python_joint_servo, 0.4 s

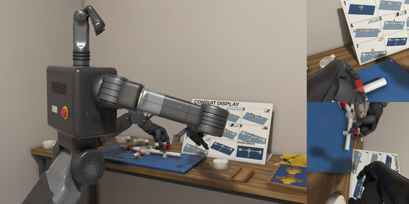R joints 70 49 -87 111 36 -37 -8, 521 -118 103, 63 -12 -77, 22 98 3, 32, tips 15 15 124, 15 79 125, 6 44 74, -10 41 66, -21 39 60. L joints 16 13 -26 116 1 -80 64, 478 91 61, 19 -41 -89, -91 -41 0, 20, tips 15 -23 124, 14 -71 125, 6 -45 63, -10 -42 56, -22 -41 51. Torso joints 296. Base. Camera -590 -1275 540, 58 80 -15, 81 -59 -1
right.servo_j([1.213, 0.854, -1.520, 1.938, 0.634, -0.643, -0.141])
right.gripper.move(0.032)
right.move_thumb(0.015, 0.015, 0.124)
right.move_index(0.015, 0.079, 0.125)
right.move_middle(0.006, 0.044, 0.074)
right.move_ring(-0.010, 0.041, 0.066)
right.move_little(-0.021, 0.039, 0.060)
left.servo_j([0.276, 0.223, -0.455, 2.021, 0.017, -1.403, 1.117])
left.gripper.move(0.020)
left.move_thumb(0.015, -0.023, 0.124)
left.move_index(0.014, -0.071, 0.125)
left.move_middle(0.006, -0.045, 0.063)
left.move_ring(-0.010, -0.042, 0.056)
left.move_little(-0.022, -0.041, 0.051)
torso.move(0.296)
base.move(0.000, 0.000, 0.000)

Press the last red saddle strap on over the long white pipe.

left.servo_j([0.262, 0.225, -0.453, 2.011, 0.018, -1.381, 1.120])
left.gripper.move(0.005)
left.move_thumb(0.017, -0.043, 0.119)
left.move_index(0.017, -0.051, 0.120)
left.move_ring(-0.011, -0.043, 0.056)
left.move_little(-0.021, -0.041, 0.051)
